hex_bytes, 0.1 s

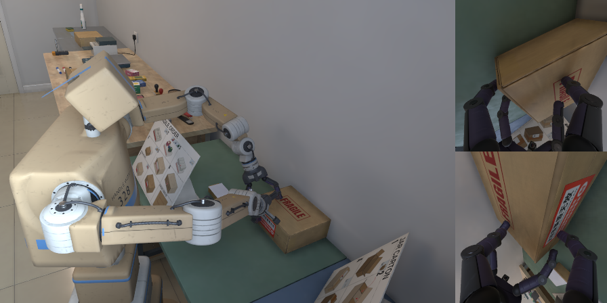R 192 786 968, 39 62 68, -59 74 -33, 88, tips 0 -51 146, 0 53 146. L 185 791 1010, 41 88 -23, 90 -36 23, 104, tips 0 61 146, 0 -59 146. Base. Camera 1684, 3 50 87, 100 -5 0

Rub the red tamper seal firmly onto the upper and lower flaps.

8007E87EA8008008006B68008008008008008008047FF7FD8008008004CF800800800800800800800800800
